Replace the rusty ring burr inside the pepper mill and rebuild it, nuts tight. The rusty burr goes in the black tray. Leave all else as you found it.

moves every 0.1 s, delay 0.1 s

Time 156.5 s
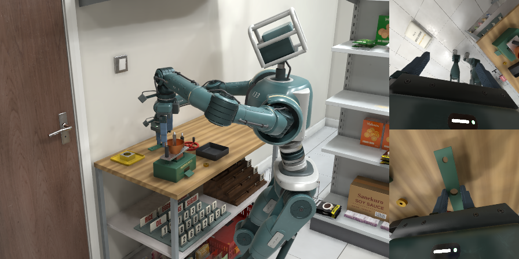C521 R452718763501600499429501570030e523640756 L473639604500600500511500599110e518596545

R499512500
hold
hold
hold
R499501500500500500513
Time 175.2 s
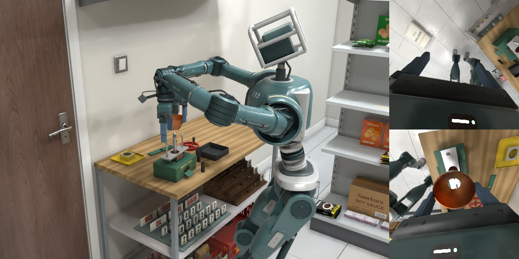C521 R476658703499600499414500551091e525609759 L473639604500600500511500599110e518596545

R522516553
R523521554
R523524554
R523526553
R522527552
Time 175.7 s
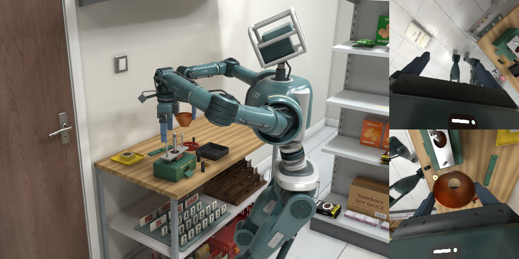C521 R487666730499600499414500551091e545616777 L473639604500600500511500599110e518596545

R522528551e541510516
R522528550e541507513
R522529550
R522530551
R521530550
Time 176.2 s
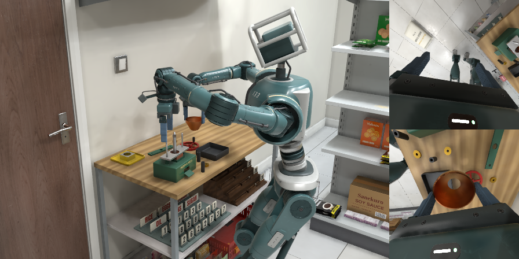C521 R498681757499600499414500551091e567621785 L473639604500600500511500599110e518596545

R521531549
R521532548
R521533548
R520534547501499500500
R518533542
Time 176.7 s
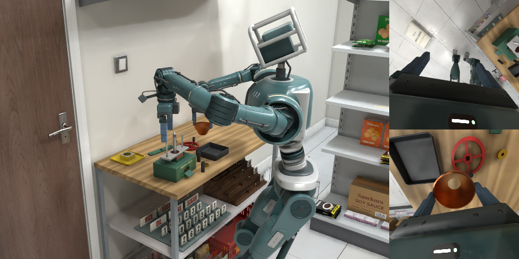C521 R509698783499600499414500551091e581625787 L473639604500600500511500599110e518596545

R514530531
R508525519
R503520508
R501512501
R500505499
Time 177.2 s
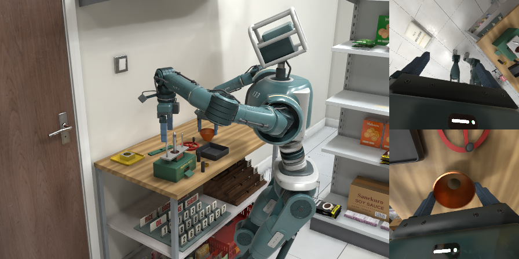C521 R515713797499600500414500550091e582626787 L473639604500600500511500599110e518596545

hold
hold
hold
R500501499500500500513
hold
hold
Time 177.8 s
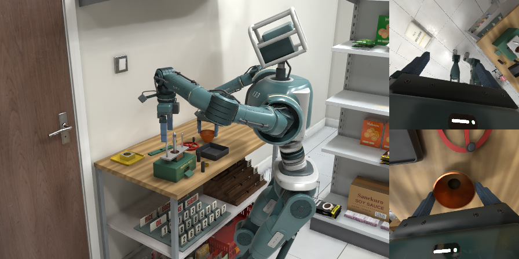C521 R515714797499600500413499550099e581626787 L473639604500600500511500599110e518596545

hold
R499493499
R498481497
R494472489
R490469475
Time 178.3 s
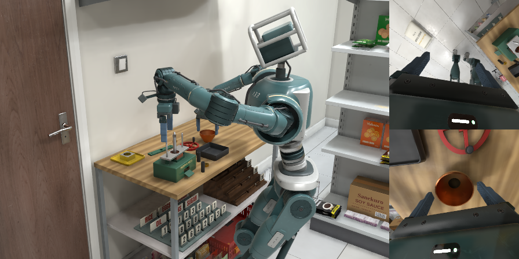C521 R514709796499600500414499550104e582626787 L473639604500600500511500599110e518596545

R485469463
R481470457
R480473454
R480475451
R480476450e473494498 Le500501500
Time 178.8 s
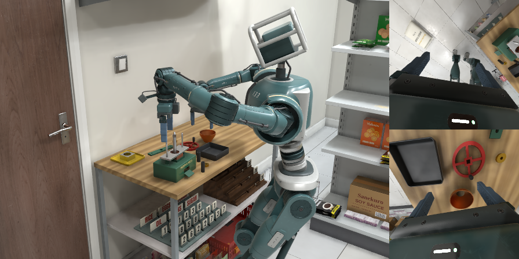C521 R506694775499600500413499550104e580625787 L473639604500600500511500599110e518596545

R479477450
R479477451
R479479450
R479480449499501500500
R478480449
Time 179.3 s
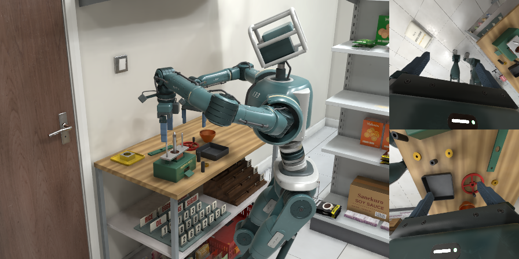C521 R495682748500600500413500550104e563622784 L473639604500600500511500599110e518596545

R479481449e457490482
R479482449e456488478
R479484449e458490476
R478485447e458492472
R480490453e464492472
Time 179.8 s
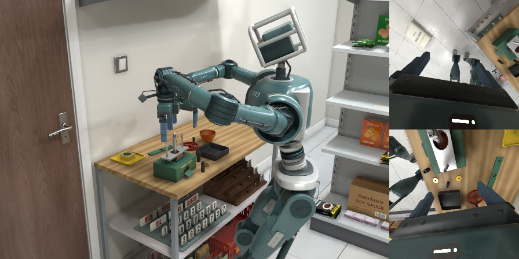C521 R484672721500600500414500551104e541617774 L473639604499600500511500599110e518595545

R484497461e471497475
R490501474e481498482
R495501488e492499492
Re499500499
hold
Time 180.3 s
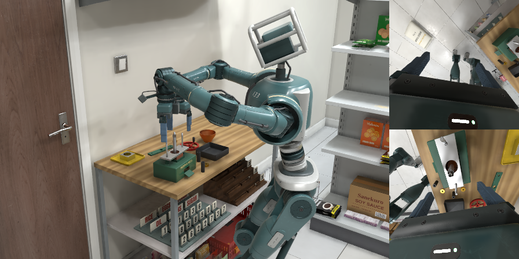C521 R478671707500600500414500551104e527615763 L473639604500600500511500599110e518596545

hold
R501516500500499500472
R501531501
R501540501
R501540500
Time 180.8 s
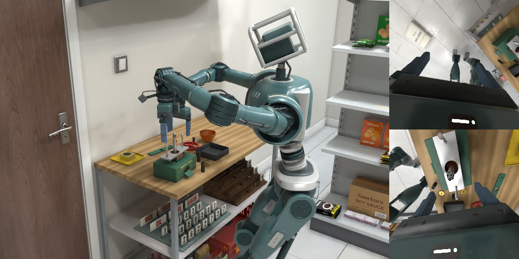C521 R478679707500600500413500550088e527618763 L473639604500600500511500599110e518596545

R501539500
R500537500500500501500
R500530500
R500521500
R500510500
